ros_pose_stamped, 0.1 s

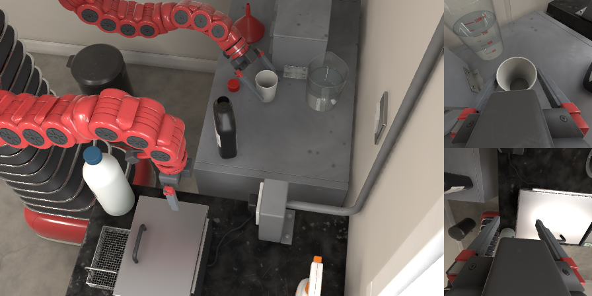R 622 -356 269, 0 0 -100, 0 -100 0, 80. L 774 109 52, 69 -39 -61, -50 -87 -1, 80. Camera 855 -813 1351, -13 47 -88, 98 18 -5
right_pose: {position: {x: 0.6217, y: -0.3563, z: 0.2688}, orientation: {x: -1.000, y: 0.000, z: 0.001, w: 0.001}}
right_gripper: {position: 0.0800}
left_pose: {position: {x: 0.7744, y: 0.1086, z: 0.0521}, orientation: {x: 0.867, y: -0.234, z: 0.426, w: 0.110}}
left_gripper: {position: 0.0800}

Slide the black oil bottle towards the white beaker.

right_pose: {position: {x: 0.6217, y: -0.3562, z: 0.2689}, orientation: {x: -1.000, y: 0.000, z: 0.000, w: 0.000}}
left_pose: {position: {x: 0.7630, y: 0.1086, z: 0.1002}, orientation: {x: 0.864, y: -0.232, z: 0.433, w: 0.113}}
